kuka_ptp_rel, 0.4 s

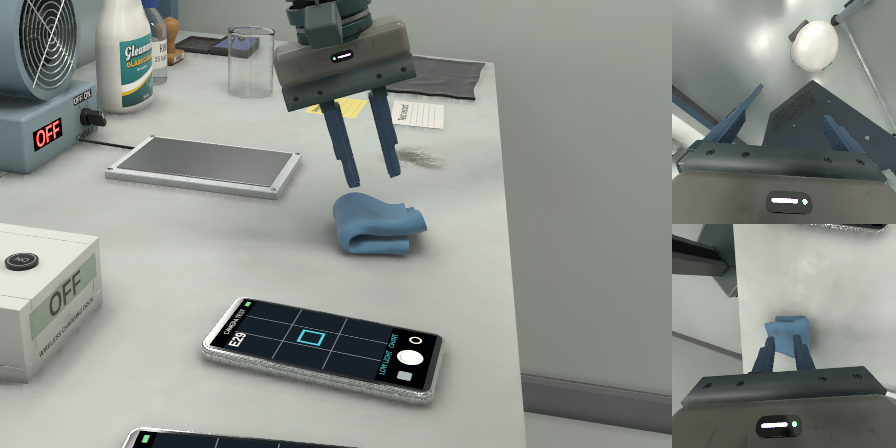R joints -14 72 87 83 -91 118, 355 -631 79, -26 19 -95, 80 -51 -32, 26. L joints 44 0 62 0 -107 0, 724 239 95, 0 0 -100, 0 100 0, 110. Torso joints 849. Camera 771 -126 314, -55 -73 -41, -81 58 7

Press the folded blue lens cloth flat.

R: PTP_REL {A1 -4.97, A2 2.89, A3 5.35, A4 -3.23, A5 5.84, A6 2.99}
L: PTP_REL {A1 -0.07, A2 0.03, A3 0.18, A4 0.04, A5 -0.08, A6 -0.01}
